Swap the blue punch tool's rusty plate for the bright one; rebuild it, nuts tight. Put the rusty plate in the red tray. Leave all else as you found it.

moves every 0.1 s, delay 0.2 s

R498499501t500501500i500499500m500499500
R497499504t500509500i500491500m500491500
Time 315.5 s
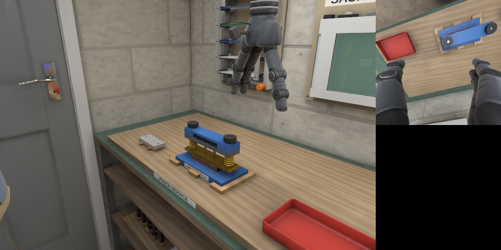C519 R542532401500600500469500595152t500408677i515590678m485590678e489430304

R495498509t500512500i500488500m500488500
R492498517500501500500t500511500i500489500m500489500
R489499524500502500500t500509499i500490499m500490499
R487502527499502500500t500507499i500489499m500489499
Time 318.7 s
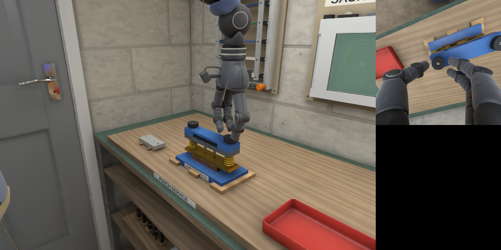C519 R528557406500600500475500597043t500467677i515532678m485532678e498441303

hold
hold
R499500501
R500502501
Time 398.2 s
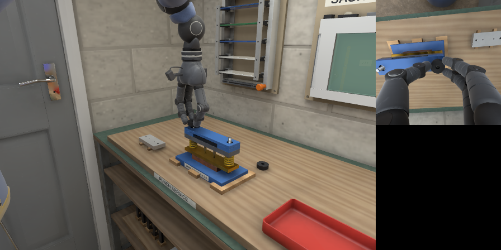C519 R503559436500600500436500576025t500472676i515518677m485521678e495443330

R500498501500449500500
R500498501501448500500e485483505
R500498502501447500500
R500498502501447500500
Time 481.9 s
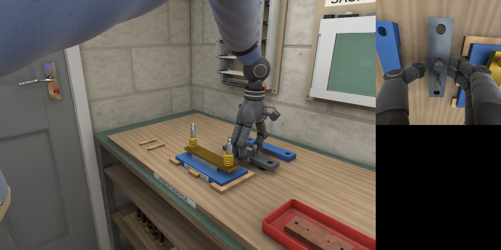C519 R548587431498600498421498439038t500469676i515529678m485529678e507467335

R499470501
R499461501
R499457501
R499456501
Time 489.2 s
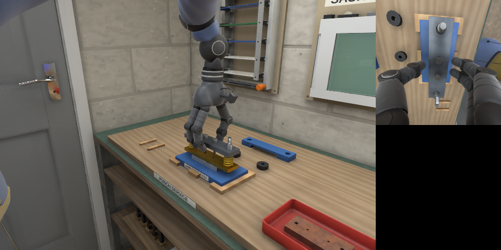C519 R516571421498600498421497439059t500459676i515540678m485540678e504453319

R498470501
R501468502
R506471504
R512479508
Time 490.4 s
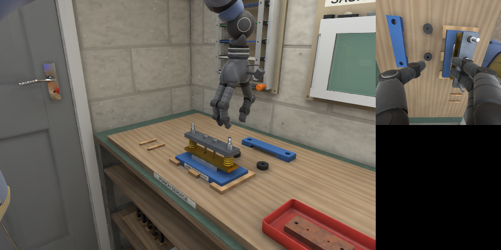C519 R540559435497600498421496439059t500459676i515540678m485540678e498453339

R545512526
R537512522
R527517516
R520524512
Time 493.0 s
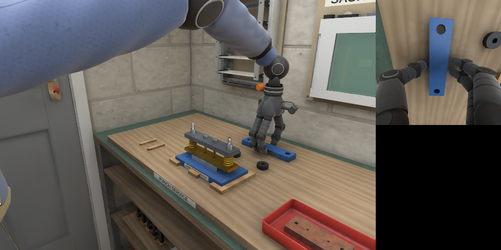C519 R569588450499600499421498439056t500460676i515539678m485539678e499481365

Rt500504500i500495500m500495500
Rt500504500i500495500m500495500
Rt500504500i500495500
Rt500504500i500500501m500501500
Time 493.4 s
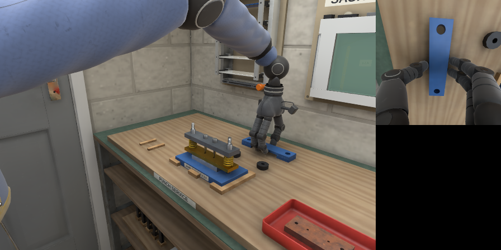C519 R569588450499600499421498439046t500465676i515534678m485533678e499481365

Rt500505499i500496499m500496499
Rt500515495i500488496m500488496
Rt500525491i500479493m500479494
Rt500527490i500478493m500478494
Rt500527490m500478494
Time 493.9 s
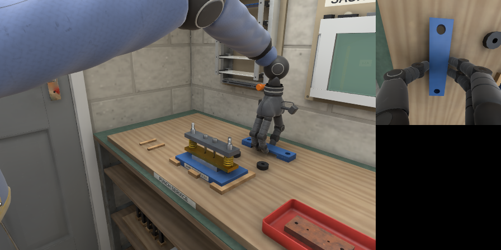C519 R569589450499600499421498439039t500469676i515530678m485531677e499481365

hold
Ri500478493
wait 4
R498497500
hold
hold
R499492500
R499486500
R499475500
R498466499
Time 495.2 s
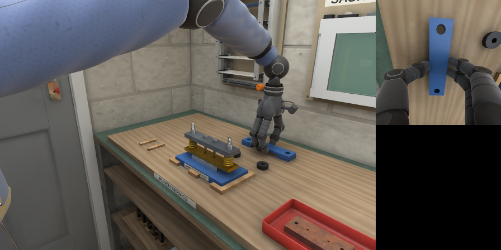C519 R569588450498600499421498439038t500470676i515530678m485530678e499480365

R497457499
R494454498
R487458494
R479464489
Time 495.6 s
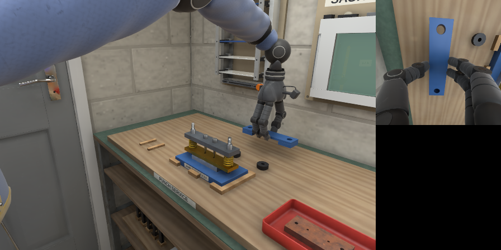C519 R569574450499600499421499439038t500470676i515530678m485530678e497473365

R471472483
R464479479499500501500
R457482476
R453482474
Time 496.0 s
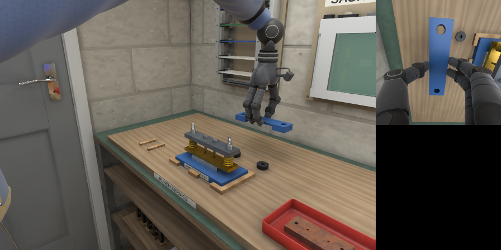C519 R559561445499600499421499439038t500470676i515530678m485530678e495461356

R450481473e503478458
R449481473e499478462
R451482475e491472468
R454483476499500502500e490474472
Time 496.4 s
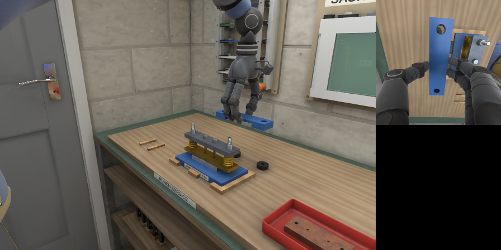C519 R539555434499600499421499439038t500470676i515530678m485530678e497450336

R461485480e494483477
R470490484e498492482
R478498488e501499488
R483503492e504503492
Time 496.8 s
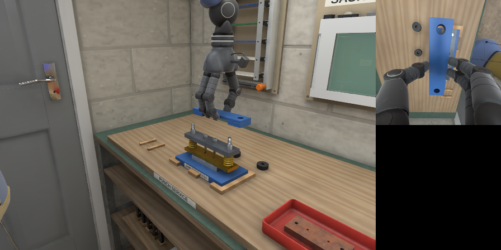C519 R521549424499600498421498439038t500470676i515530678m485530678e494439322

R489509496e506507497
R494511498e506508500
R498507500e504507502
Re502503502
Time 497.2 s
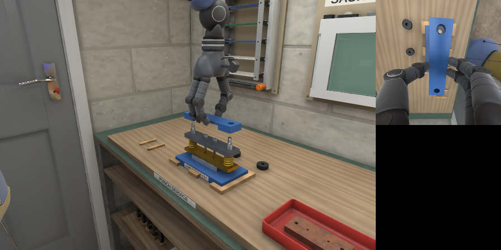C519 R516552421498600498421497439038t500470676i515530678m485530678e495439317

hold
hold
R498497500
hold
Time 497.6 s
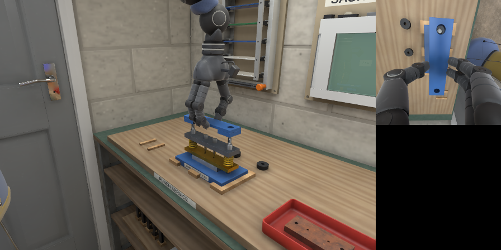C519 R516554421498600498421497439038t500470676i515530678m485530678e496440317

R499498501
R499501502
R498504502
R498507501
R499508501
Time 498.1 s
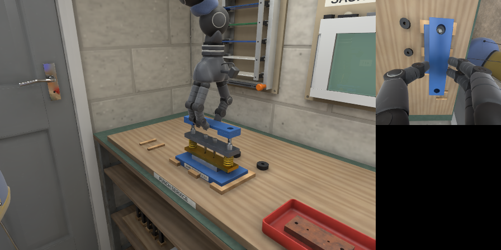C519 R516556421498600498421497439038t500470676i515530678m485530678e496442318

R499507500
R499506500
R499506500
R499505501
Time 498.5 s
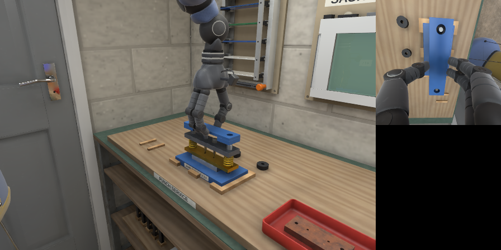C519 R516560421497600498421497439038t500470676i515530678m485530678e498444318

R498504501
R498503501
R499502500
R499501501e501502502
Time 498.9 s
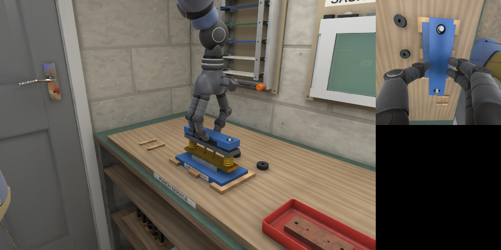C519 R515564421497600498421497439038t500470676i515530678m485530678e499446318

Re500501502
hold
hold
hold
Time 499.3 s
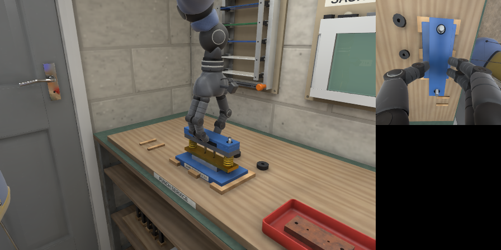C519 R516565421498600498421497439038t500470676i515530678m485530678e499446319

R499497501
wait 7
R498500500t500519494i500485496m500484495
R498501500t500506499i500496499m500495499
Rt500499500i500501500m500501500
Rt500498500i500502500m500502500
Rt500497500i500503500m500503500
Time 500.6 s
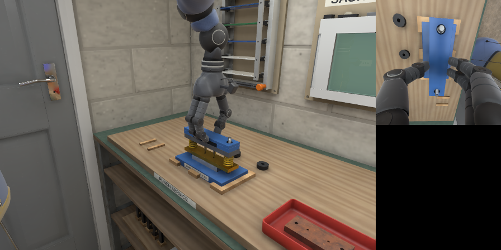C519 R516565421498600498421497439038t500469676i515530678m485530678e500446318

Rt500496500i500504500m500505500
Rt500495500i500505500m500505500
hold
Ri500502500
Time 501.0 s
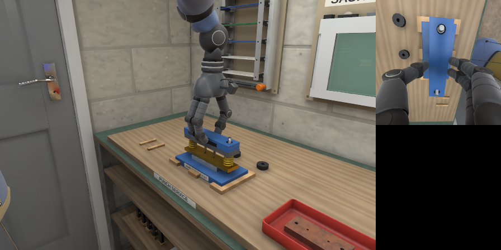C519 R515565421498600498421497439045t500466676i515534678m485534678e500447319

hold
R499498501
R499495501
R499486500501498499500
R499477500501495499500
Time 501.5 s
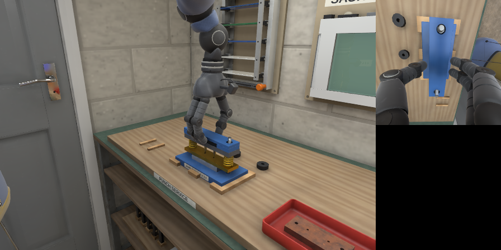C519 R515565421498600498421497439053t500462676i515537678m485537678e500447319

R499470500500492500500
R500469501500489500500
R506474501500487499500
R512481500500484499500
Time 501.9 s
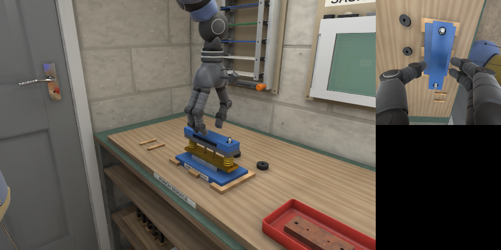C519 R515557421498600499425498433053t500462676i515537678m485537678e497442317

R520491500500480500500e492492506
R528498500501475500500e495495508
R540503500501469500500e497499512
R549503499501465499500e497501516
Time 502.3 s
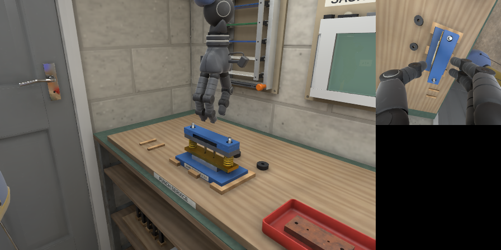C519 R521549421499600499443498418053t500462676i515537678m485537678e492436318

R550504499501462499500e497502519
R547505500501461499500e499504519
R540512500501463499500e510517514
R533521500501465499500e521530507
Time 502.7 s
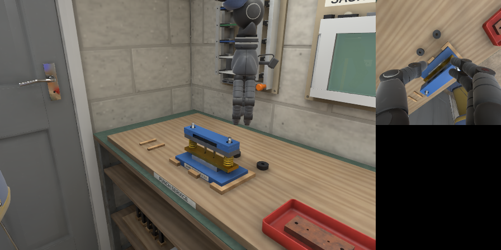C519 R543551420499600499497499400053t500462676i515537678m485537678e490436326

R522531500501468499500e526536502
R511538500501471499500e523533501
R502542500500476499500e522534499
R499541500500481499500e519531500
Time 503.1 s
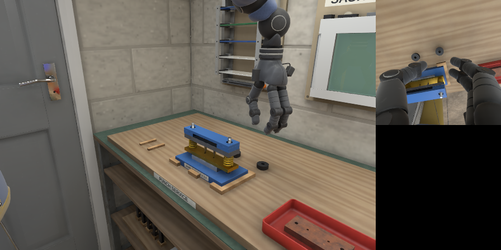C519 R555559420499600500540500409053t500462676i515537678m485537678e496445328

R498534500500486500500
R498523500500492500500
R499510501501496499500
hold
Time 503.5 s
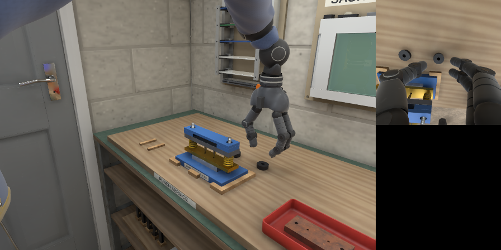C519 R556577420499600500566500425053t500462676i515537678m485537678e503456327

R498499500500500500500
R498499501
hold
hold
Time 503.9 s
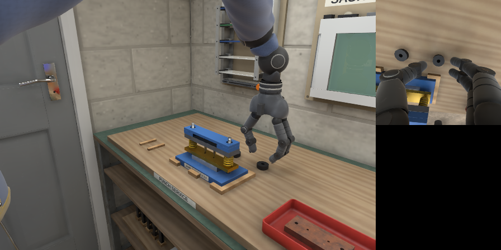C519 R556580420500600500568500427053t500462676i515537678m485537678e504457327

hold
R499503500t500505500i500495500m500495500
R498509500
R498514500m500495500
R499515501t500506499i500495499m500495499
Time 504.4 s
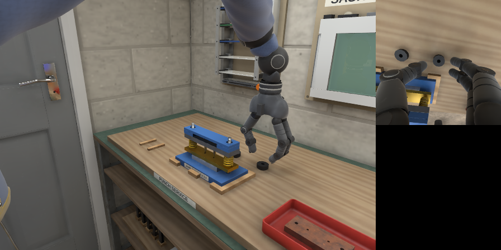C519 R556580420500600500568500427052t500462676i515536678m485537678e504457327

R499513501t500500501i500499500m500499500
R498511501
R498506500t500498501
hold
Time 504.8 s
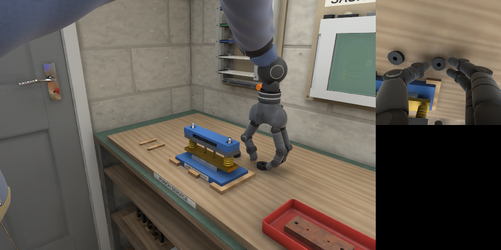C519 R556587420500600500568500427040t500469676i515531678m485531678e506461328

hold
hold
Rt500505499i500496500m500496500
Rt500506499m500495500
Rt500506500i500495500
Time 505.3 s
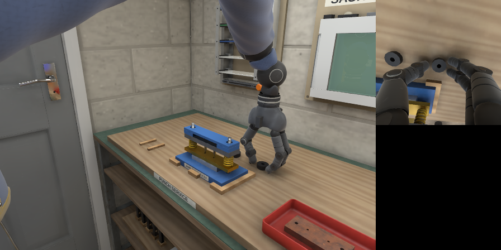C519 R556589420500600500568500427042t500467677i515531678m485531678e507462328

Rt500505500i500495500m500495500
Rt500504500i500496500m500495500
Rt500505500i500495500m500495500
Rt500499500i500501500m500495500
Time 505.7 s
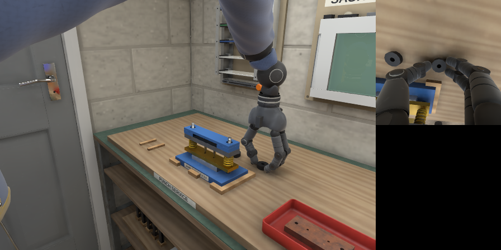C519 R556589420500600500568500427031t500473677i515526678m485527678e507462328

Rt500501500i500499500m500499500
Rt500505498i500497499m500497499
Rt500508497i500495498m500497498
Rt500505498i500497499m500498499
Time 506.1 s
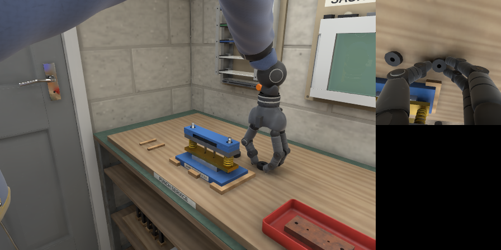C519 R556589420500600500568500427028t500473677i515526678m485523678e507462328

Ri500496499m500497499
Rt500505499m500496499
Ri500495499
hold
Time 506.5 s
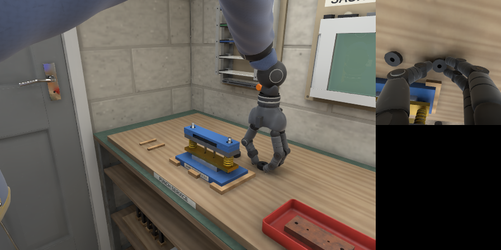C519 R556589420500600500568500427026t500475676i515525678m485523678e507462328

R499497501t500506498
R499490501
R499481501500499500500
R499467500500497500500
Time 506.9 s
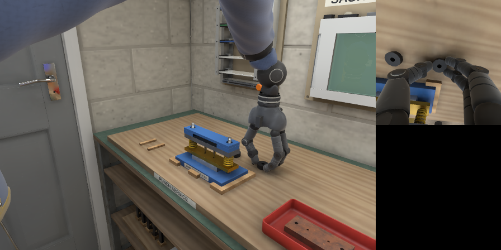C519 R556587420500600500568500427026t500476676i515525678m485523678e506461328

R499457500500494500500
R499449501500492500500
R498448500500490500500
R495451498500489500500
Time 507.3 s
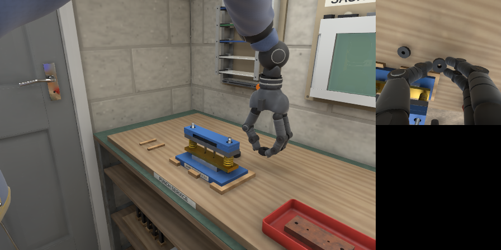C519 R556571420500600501574501433026t500476676i515525678m485523678e501452327

R491456495499490500500
R481465489499490500500
R473473483500490500500
R466484478500490500500
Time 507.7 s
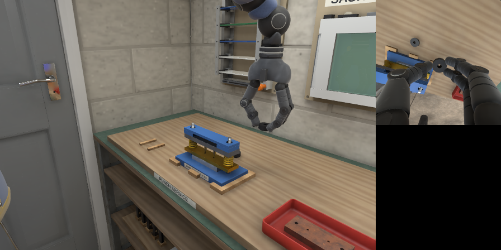C519 R552553418500600500583500445026t500476676i515525678m485523678e493439324

R461492476500490501500t500506498i500494498m500495498
R459498476499490501500t500507498m500494498
R461499476499492501500t500508498i500493498
R467501480500494501500
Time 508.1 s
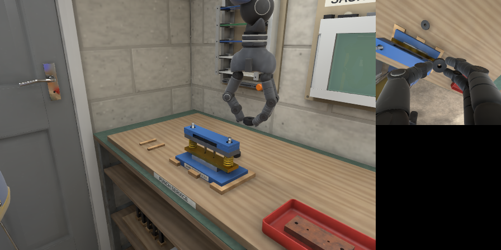C519 R537549407500600500591500458025t500476676i515525678m485523678e489432310

R475502485500496501500
R485507491e501500493
R492511497
R496508500
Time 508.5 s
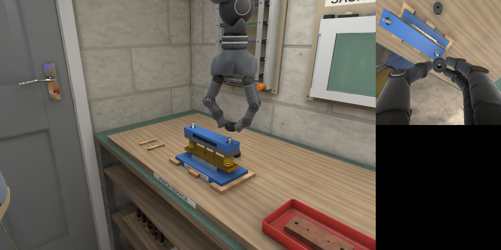C519 R526550401500600501593500464025t500476676i515525678m485523678e488430301

hold
R499499500500499500500
hold
hold
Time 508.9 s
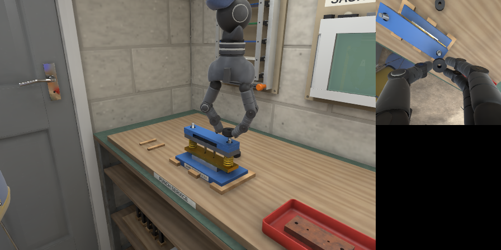C519 R525553400500600500593501464025t500476676i515525678m485523678e489430301

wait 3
R498499501
hold
R499499501
hold
hold
